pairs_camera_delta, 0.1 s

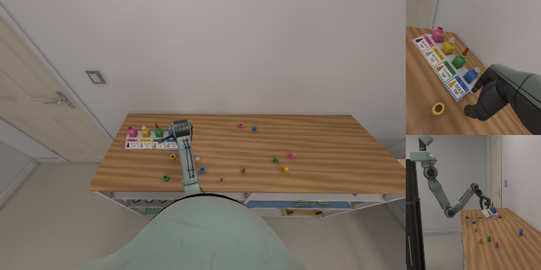R -149 33 804, 0 63 77, -34 -73 59, 23, tips 19 26 149, 19 86 150, 8 52 90, -13 48 79. Base. Head 5 50. Camera 758, 0 -64 -77

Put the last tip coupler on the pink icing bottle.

position x=+39 y=+29 z=+5 rotation rx=-0.3 ry=+0.2 rz=-0.1 grip=-1 thumb thumb_x=+0 thumb_y=+0 thumb_z=+0 index index_x=+0 index_y=-1 index_z=-1 middle middle_x=+0 middle_y=+0 middle_z=+0 ring ring_x=+0 ring_y=+0 ring_z=+0 | head pan=+0.1 tilt=+0.0
